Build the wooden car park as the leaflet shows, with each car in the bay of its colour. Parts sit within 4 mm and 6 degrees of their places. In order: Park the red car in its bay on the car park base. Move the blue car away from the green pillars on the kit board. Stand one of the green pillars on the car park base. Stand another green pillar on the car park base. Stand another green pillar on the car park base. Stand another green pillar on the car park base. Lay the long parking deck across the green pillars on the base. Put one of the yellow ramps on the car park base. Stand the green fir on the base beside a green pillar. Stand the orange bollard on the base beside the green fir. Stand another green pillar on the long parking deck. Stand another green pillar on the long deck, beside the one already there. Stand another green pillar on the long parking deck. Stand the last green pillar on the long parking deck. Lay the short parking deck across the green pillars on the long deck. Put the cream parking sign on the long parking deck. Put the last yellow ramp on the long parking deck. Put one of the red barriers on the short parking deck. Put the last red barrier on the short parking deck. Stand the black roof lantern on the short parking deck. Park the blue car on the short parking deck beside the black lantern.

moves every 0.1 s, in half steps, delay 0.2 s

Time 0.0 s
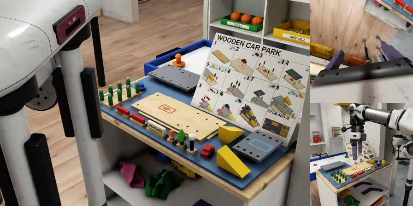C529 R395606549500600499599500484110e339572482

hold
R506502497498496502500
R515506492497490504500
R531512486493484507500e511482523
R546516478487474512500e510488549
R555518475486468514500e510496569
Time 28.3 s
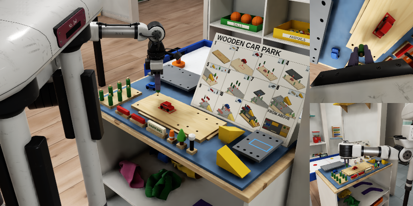C529 R501668585499600500498500400017e411601567

R582498432e574500499
R582500432e576498495
R582500432
R577502436
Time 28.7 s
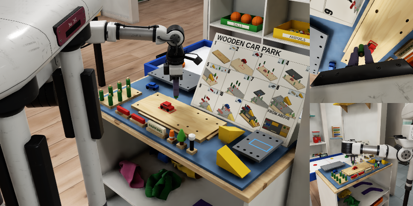C529 R516668572499600500498500400017e426601568

R570508443
R549518458
R527528477e529508492
R509526493e512508499
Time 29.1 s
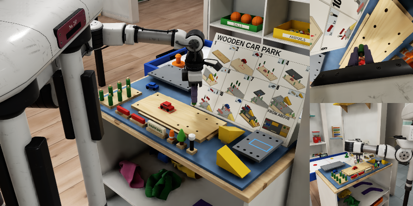C529 R533669558499600500498500400017e443602565

R502514500
R500502500
hold
hold
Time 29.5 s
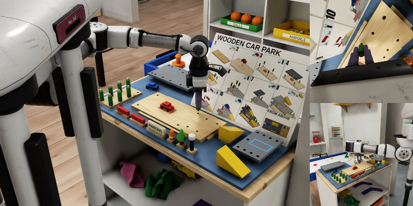C529 R536673556500600500498500400017e446604565

hold
R500500500
R500506500500502500500
R500510500
R500512500
R500512500
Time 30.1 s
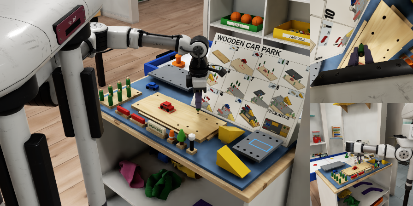C529 R535674556500600500498500400017e446604565

R500512500
R500512500
R500510500
hold
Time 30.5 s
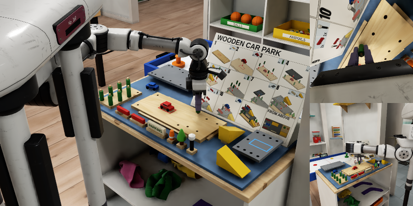C529 R535676556500600500497500400017e447606565

hold
hold
R500500500500500500517
hold
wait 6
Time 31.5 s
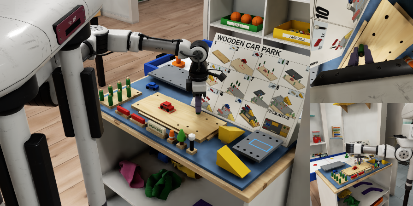C529 R535677556500600500497500400017e447607565

hold
hold
R500494500
R500478500500498500500
R498458502500494500500
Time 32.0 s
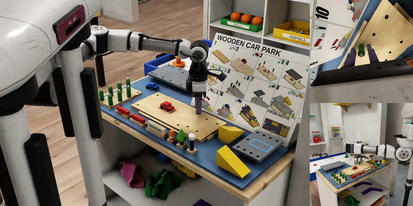C529 R535677556500600500497500400034e447607565

R491438507500488500500e488462501
R476438519500482500500
R454458540500478500500
R435482558500478500500
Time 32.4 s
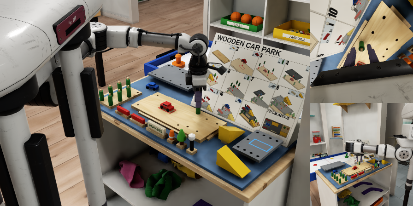C529 R535670556500600500502500400034e445602565

R422494570500476502500e423492511
R418496570500476500500e418490508
R418496572500474500500e424496505
R418498572500474500500e424498501
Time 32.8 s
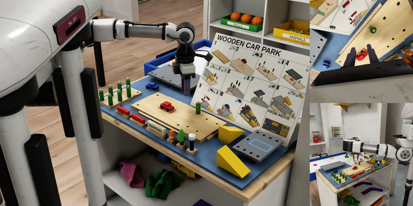C529 R525664565500600500515500401034e433599567

R418498572500476500500e431496498
R416498571500476500500e435496496
R416496573500476502500e439498493
R418496572500474502500e442496491
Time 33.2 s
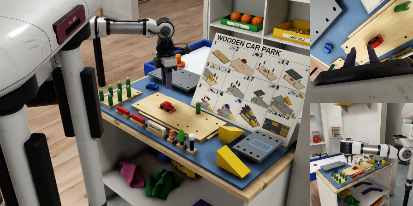C529 R507663580500600500534500406034e416598567

R418496572500474500500e446498490
R418496570500476500500e450500490
R418498570500476500500e454502489
R422500570500476500500e463502490
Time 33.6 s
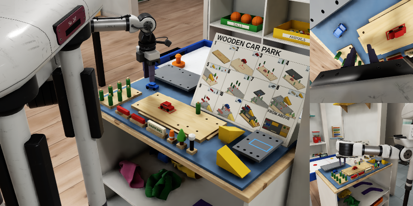C529 R488662597500600500552500415034e404598565

R427504563500478500500e467502490
R442514551500482502500
R463526531
R486530514
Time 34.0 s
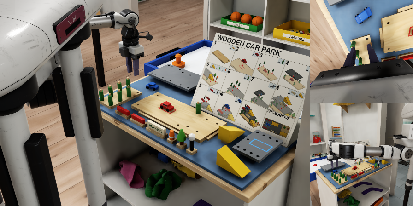C529 R471662611500600499566499425034e395598563

hold
R500504500
hold
R500500500
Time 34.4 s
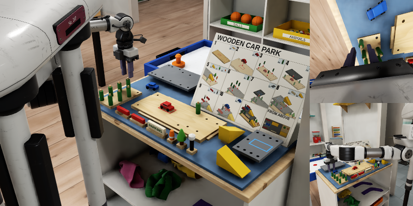C529 R466667616499600499569500427034e394601563

R500504500
R500514500
R500528500
R500542500500500498500
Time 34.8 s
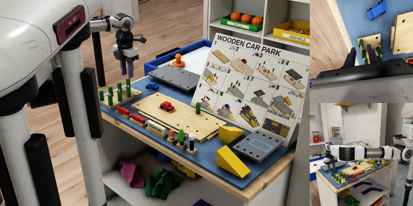C529 R466667615499600499569500427034e394601563

R500546500e496520498
R500538500
R502524500502500500500
R500514500
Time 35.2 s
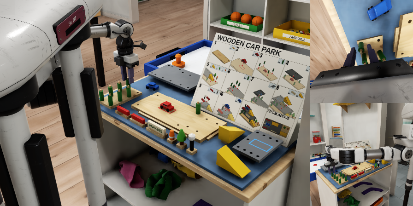C529 R466675615500600499569499427034e394605563

hold
hold
R500498500500500500466
hold
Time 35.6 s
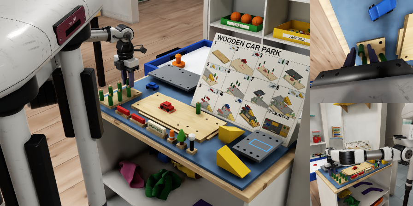C529 R466678615500600500569500427034e394607563

hold
hold
hold
hold
R500496500
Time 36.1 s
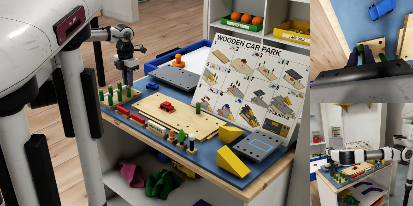C529 R466678615500600500569500427018e394606563

R500482500
R502466498
R505452491
R515454476e502470500
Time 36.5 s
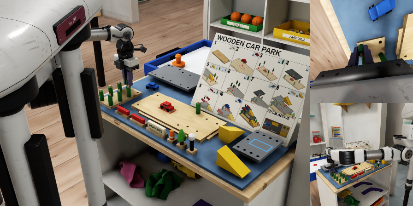C529 R466677615500600500569500427017e393606563

R532472450e502478500
R547492424e502488500
R556500411e510490503
R557500406
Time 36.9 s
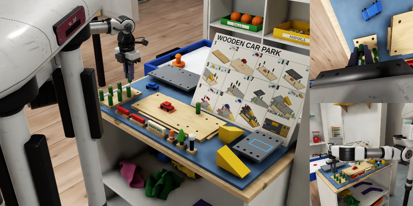C529 R468669612500600500569500427017e393601563

R559498404
R559498404
R559500406498500500500e537494510
R559500406e546494511
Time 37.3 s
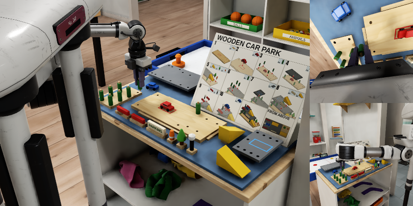C529 R482668591500600500569500427017e396600564

R559500406e550494510
R559498406e554496510
R559498406e560498509
R559498406e565500508
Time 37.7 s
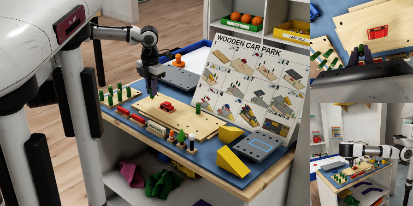C529 R494668571499600500569500427017e405598566

R559500404e571502505
R557502408e577498501
R552508415
R542514432
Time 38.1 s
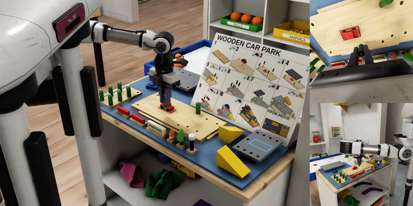C529 R506668551499600500569500428017e419598568

R525526459
R510528483
R503518496
R500506500
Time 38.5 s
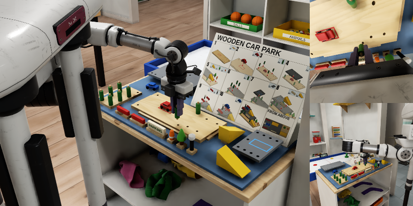C529 R515671537499600500569501427017e431600567

hold
hold
R500502500
R500506500
R500510500
